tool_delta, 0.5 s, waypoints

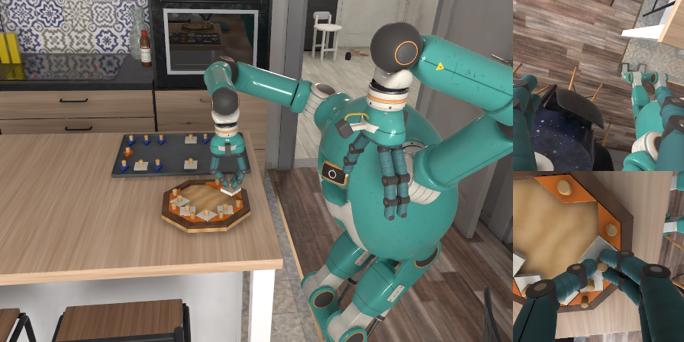R -54 622 1070, 5 100 0, 99 -5 10, 3, tips 0 -10 146, 12 9 147, -12 11 147. L 207 380 652, 0 100 0, -34 0 94, 126, tips 0 75 145, 12 -74 147, -12 -74 147. Base. Camera 702, 2 48 88, 100 -3 0

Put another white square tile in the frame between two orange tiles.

R495501502500500500497t500504499i500499500m500496499 L500500500 B500500500
